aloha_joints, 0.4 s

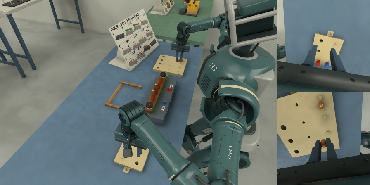R joints 116 87 -112 135 -86 92 -42, 302 -330 83, 0 0 -100, -100 0 0, 15. L joints 113 90 -102 122 -84 100 -58, 329 401 121, 0 1 -100, 100 1 0, 35. Torso joints 348. Base. Camera 184 723 736, 26 -69 -68, -94 -35 -1
[1.972, 1.574, -1.773, 2.123, -1.474, 1.748, -1.007, 0.32, 2.021, 1.513, -1.958, 2.349, -1.509, 1.600, -0.741, 0.13, 0.348, 0.000, 0.000, 0.000]

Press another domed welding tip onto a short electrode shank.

[1.973, 1.574, -1.773, 2.122, -1.473, 1.749, -1.008, 0.32, 2.105, 1.107, -1.978, 2.347, -1.348, 1.467, -0.392, 0.00, 0.347, 0.000, 0.000, 0.000]
